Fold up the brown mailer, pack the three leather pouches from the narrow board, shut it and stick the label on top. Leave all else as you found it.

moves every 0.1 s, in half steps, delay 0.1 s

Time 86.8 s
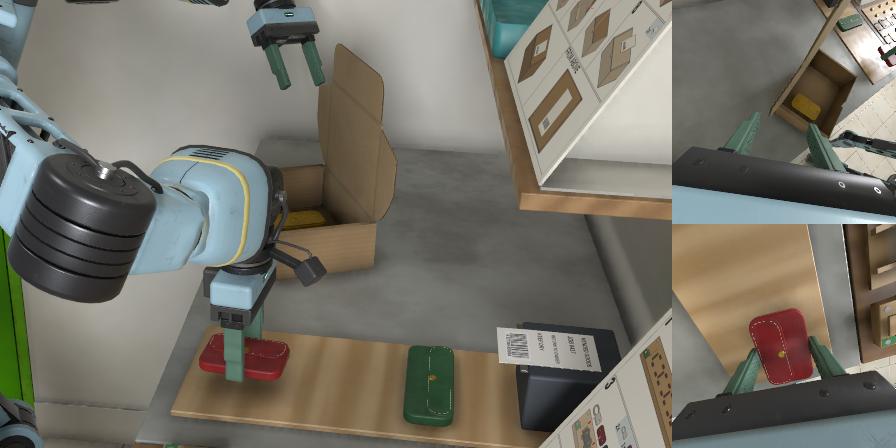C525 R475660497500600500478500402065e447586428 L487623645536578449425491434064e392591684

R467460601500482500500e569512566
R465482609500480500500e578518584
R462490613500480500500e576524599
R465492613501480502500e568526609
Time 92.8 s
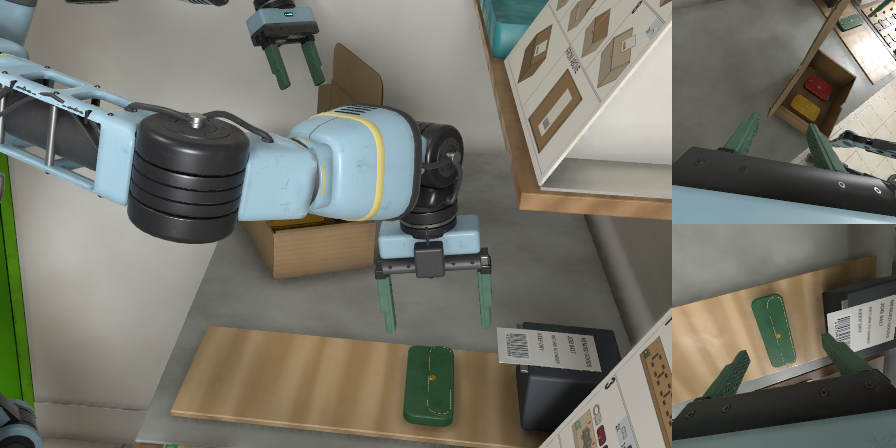C525 R532650497517599498598483487099e466583448 L487623645536578449425491434064e392591684

R496562491500498513500
R496566491500498513500
R496556493502500513500
R498544496501500511500
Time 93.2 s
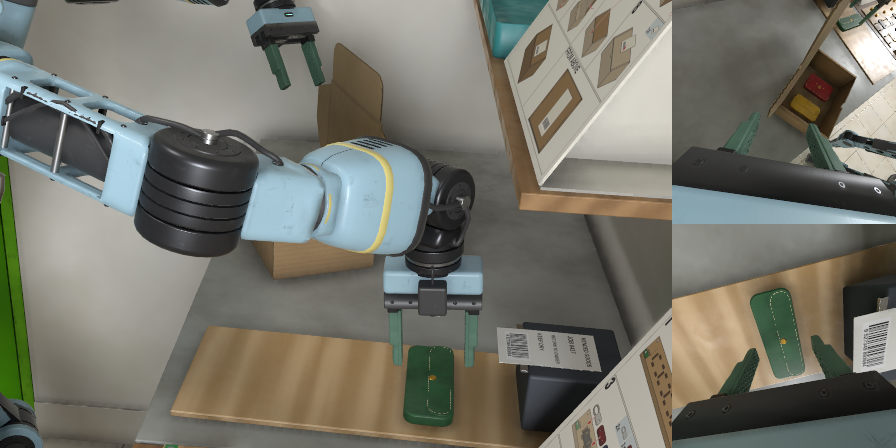C525 R531662495508600499599492488073e467588451 L487623645536578449425491434064e392591684

R500532500500500509500
R498530501502500508500
R500522500501500506500
R499510498
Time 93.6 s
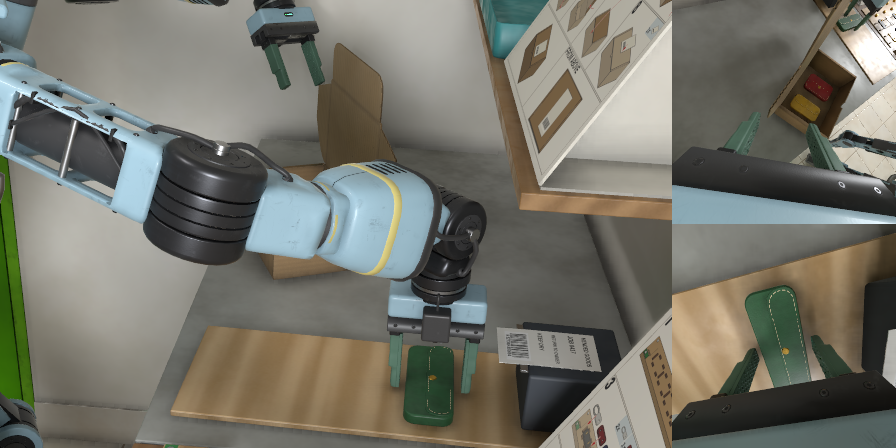C525 R531670495501600500599499488073e469592455 L487623645536578449425491434064e392591684

hold
R499500498500500500474
hold
hold
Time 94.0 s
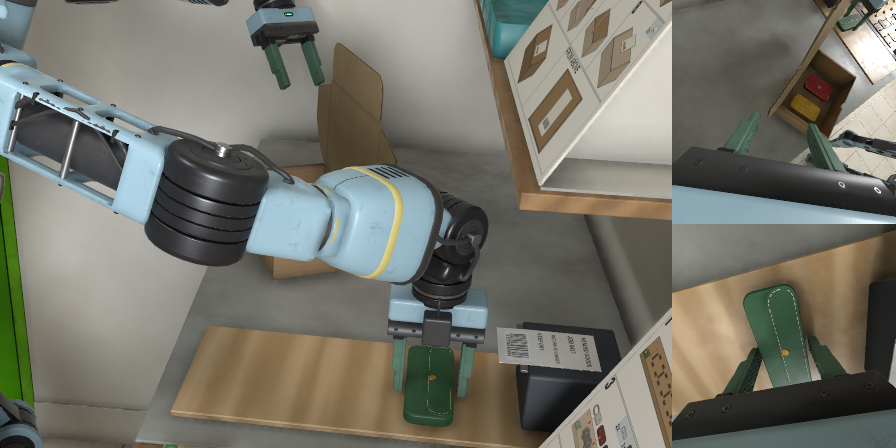C525 R531670495500600500599500488059e469592455 L487623645536578449425491434064e392591684

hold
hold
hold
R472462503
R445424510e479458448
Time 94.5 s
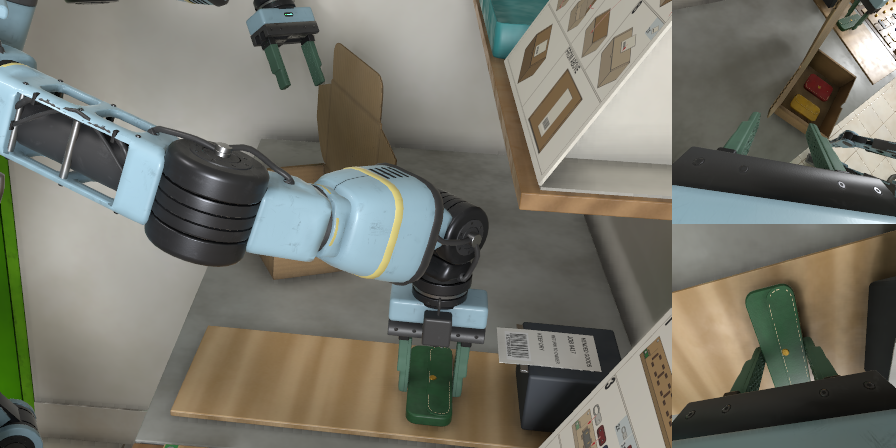C525 R531670495500600500599500488053e469592455 L487623645536578449425491434064e392591684

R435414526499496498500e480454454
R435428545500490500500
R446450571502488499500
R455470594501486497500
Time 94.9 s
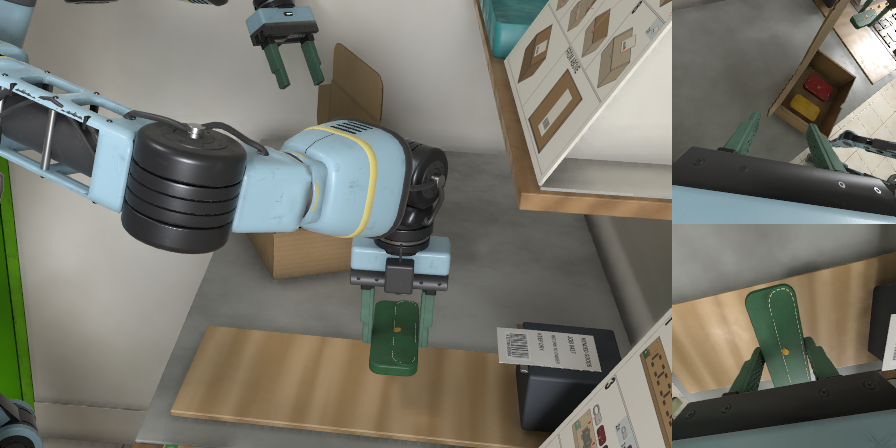C525 R518654501501600500600499491056e465585447 L487623645536578449425491434064e392591684

R461484606499486498500
R464490607499486498500e532502560
R466494606501486497500e532500565
R467494605501486497500e530500570
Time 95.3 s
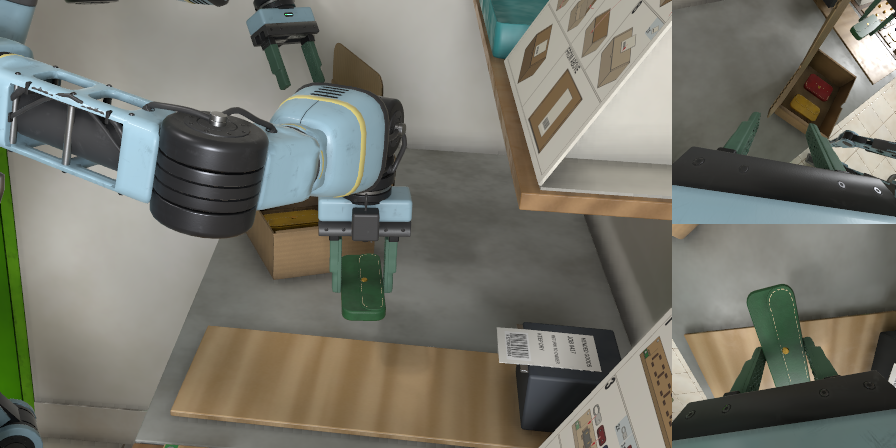C525 R509650523503600500600497502053e470585456 L487623645536578449425491434064e392591684

R466494606501486497500e528504575
R467490608503486496500e526502579
R468496607501486497500e522504585
R468498607501486497500e516504590
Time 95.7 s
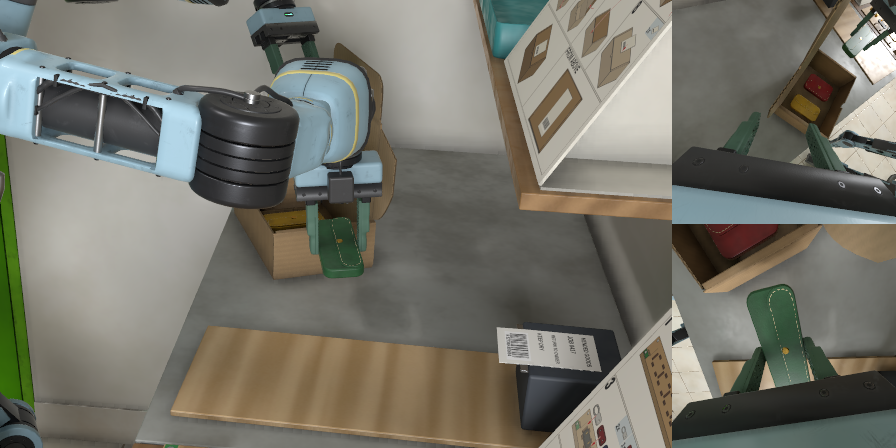C525 R502648546506600501599494512053e477585472 L487624645536578449425491434064e392591684

R468498607500486496500
R468500607500486496500
R468504607501486497500
R468502607503486496500
